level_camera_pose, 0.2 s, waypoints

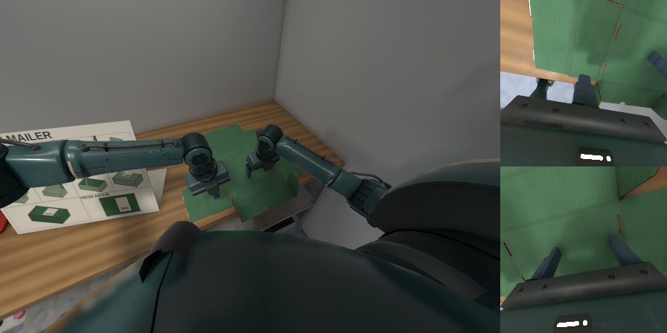R 38 530 426, -10 97 20, 89 0 45, 90. L -111 478 283, 6 100 3, 89 -6 45, 0. Base. Head -20 50. Camera 546, 0 77 64, 100 0 0
R509632357490597520589500545090 L472620321506600503589494545000 B500500500 E500500

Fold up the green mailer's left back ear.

R509636356490598519589501545090 L455622338505600503589494545000 E504498
